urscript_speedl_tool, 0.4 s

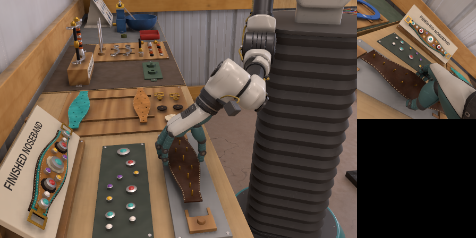R 10 457 681, 0 100 0, -99 0 -14, 70, tips 16 5 125, 21 91 126, 4 90 125, -13 89 122, -27 87 109. Base. Camera 498, 0 46 89, 100 0 0

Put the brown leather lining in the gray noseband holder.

speedl(in_tool([0.022, -0.012, 0.000, 0.00, 0.01, -0.02]), a=5)
rq_move(106)
set_thumb([0.000, 0.000, 0.000])
set_index([0.000, 0.000, 0.000])
set_middle([0.000, 0.000, 0.000])
set_ring([0.000, 0.000, 0.000])
set_little([0.000, 0.000, 0.000])
set_base([0.000, 0.000, 0.000])
